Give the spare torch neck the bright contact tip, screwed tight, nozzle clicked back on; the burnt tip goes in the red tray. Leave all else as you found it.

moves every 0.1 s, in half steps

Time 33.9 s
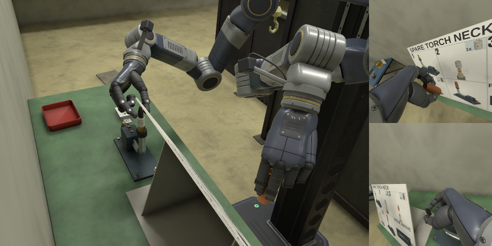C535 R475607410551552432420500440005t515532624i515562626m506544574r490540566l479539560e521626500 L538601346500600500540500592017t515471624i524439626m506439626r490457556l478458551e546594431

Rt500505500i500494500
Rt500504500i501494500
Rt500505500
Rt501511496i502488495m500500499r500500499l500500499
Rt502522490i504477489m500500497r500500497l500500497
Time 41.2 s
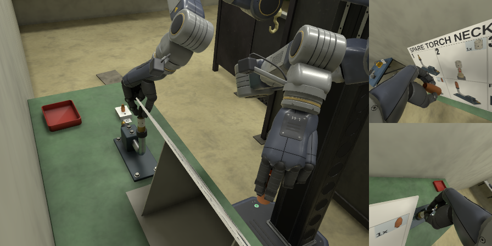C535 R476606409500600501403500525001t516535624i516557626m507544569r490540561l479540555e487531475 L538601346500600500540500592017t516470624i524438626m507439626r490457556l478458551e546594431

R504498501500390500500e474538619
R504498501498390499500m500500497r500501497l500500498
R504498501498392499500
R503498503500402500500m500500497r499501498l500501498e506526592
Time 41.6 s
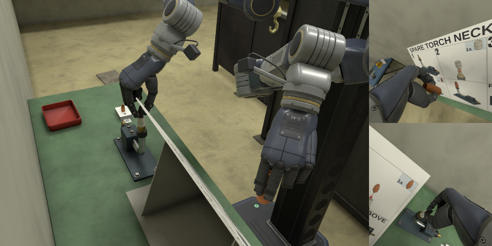C535 R476606408500600501416500445001t516535624i516557626m507544566r491541558l479541553e484539499 L538601346500600500540500592017t516470624i524438626m507439626r490457556l478458551e546594431

R503500503500414500500
R501498503498422499500
R501498503498426499500m500501498r500501499l500500499
R501498503498426499500e499550521
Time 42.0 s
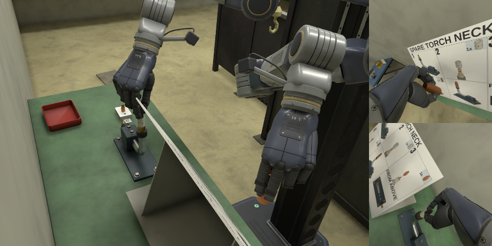C535 R476606408499600500464500407001t516535624i516557626m507544564r490542557l478542551e485546511 L538601346500600500540500592017t516470624i524438626m507439626r490457556l478458551e547594431

R501498503501426498500e494552504
R501498503501422498500e489558483
R501498503501418498500
R501498503501410498500e484552445
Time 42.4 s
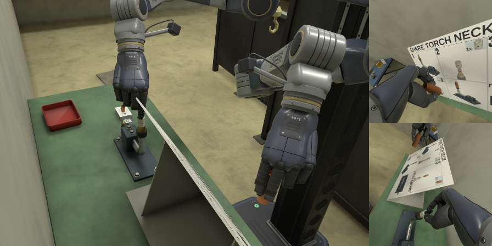C535 R476606408499600500514500401001t516535624i516557626m507545563r490542556l478542551e483558509 L538601346500600500540500592017t516470624i524438626m507439626r490457556l478458551e546594431

R499498502501400498500
R499498502500392500500e486514403 Lt503485495m499506498
R501498503502390501500t498511496r500501499
R499498502503398499500
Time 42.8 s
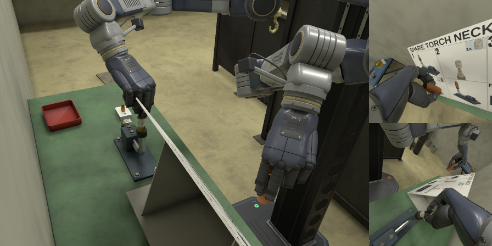C535 R476606408499600499585501447001t517535624i516557626m507545563r490542556l478542551e480562490 L538601346500600500540500592017t516470624i524438626m506439626r490457556l478458551e546594431

R499498502503410499500e507486396
R501498503503438499500t499505499i501492498
Rt501500500i500499500
R500498500502512501500t500498500i500501500r500499500
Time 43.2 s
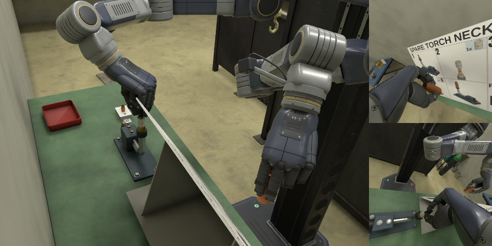C535 R476606408500600499599500490002t516534624i516558627m507545563r490543556l478542551e482561475 L538601346500600500540500592017t517470624i524438626m506439626r490457556l478458551e546594431

R499498502502544501500t500497500i500502500
R501500503500572500500t500496500i500503499e493506576
R501500503500594500500t499493500i499509499m500500502r500499502l500499501
R503498503500604500500t499496500i499508498m500497504r500499503l501497503e503504604
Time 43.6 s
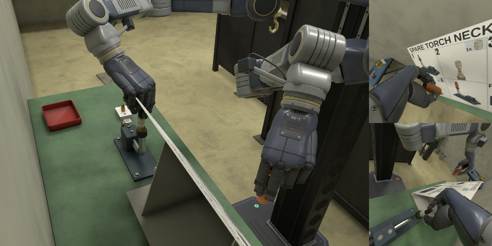C535 R476606408499600500588501452007t516531624i516561626m507545563r490542556l478542551e480562490 L538601346500600500540500592017t517470624i524438626m506439626r490457556l478458551e546594431

R503498503498608499500i499505499m500500505r500499507l501498505
R504498501498606499500i499500500m500498505r500499506e514478589
R504498500498596499500i500499500m500500503l500500502e517446568
R504498500498588499500i500498500r500500502l500500502e517422545
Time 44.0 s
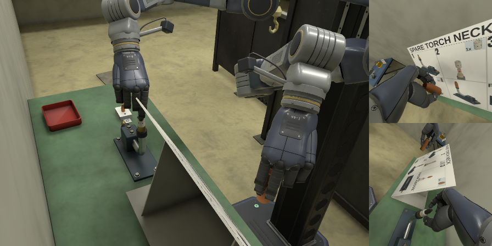C535 R476606409499600501519501402013t516527624i515568625m507543569r490540563l479539556e483556509 L538601346500600500540500592017t517470624i524438626m506439626r490457556l478458551e546594431

R504498501498580499500m499500502r500500502
R504500501498574499500r500500502e513432501
R504500500500572500500m500500502r500500502l500500502e502468488 Lt501485496
R504500500500572500500m500500502e493504480
